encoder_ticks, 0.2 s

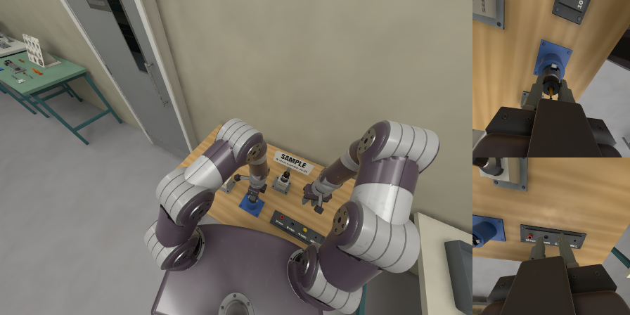R joints 14 23 27 117 0 12 -13, 355 -260 171, 0 0 -100, 0 -100 0, 30. L joints -34 31 32 99 -1 18 -68, 358 -9 140, 0 1 -100, -98 21 0, 32. Torso joints 860. Base. Camera 15 13 878, 60 12 -79, 19 -98 0
2202,2315,2359,3375,2045,2189,1896,30,1664,2404,2409,3172,2041,2257,1274,32,860,0,0,2048

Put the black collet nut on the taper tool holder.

2202,2314,2359,3375,2046,2189,1895,30,1665,2406,2411,3171,2046,2259,949,23,859,0,0,2048
